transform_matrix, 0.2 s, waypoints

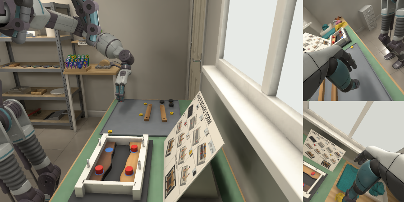R 497 -461 532, 0 0 -100, 100 0 0, 119, tips 21 -14 152, 30 130 154, 6 130 155. L 450 362 104, 0 0 -100, 1 100 0, 37, tips 21 -30 153, 34 -87 155, 9 -87 154. Base. Camera 699 -873 561, -5 93 -36, 100 5 -1
right matrix: 0.001 1.000 0.002 0.497 1.000 -0.001 0.002 -0.461 0.002 0.002 -1.000 0.532; gripper: 0.119; thumb: 0.021 -0.014 0.152; index: 0.030 0.130 0.154; middle: 0.006 0.130 0.155
left matrix: -1.000 0.015 0.002 0.450 0.015 1.000 -0.005 0.362 -0.002 -0.005 -1.000 0.104; gripper: 0.037; thumb: 0.021 -0.030 0.153; index: 0.034 -0.087 0.155; middle: 0.009 -0.087 0.154
base: 0.000 0.000 0.000

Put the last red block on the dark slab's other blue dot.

right matrix: 0.001 1.000 0.001 0.498 1.000 -0.001 0.001 -0.461 0.001 0.001 -1.000 0.532
left matrix: -1.000 0.014 0.000 0.448 0.014 1.000 0.001 0.418 0.000 0.001 -1.000 0.097
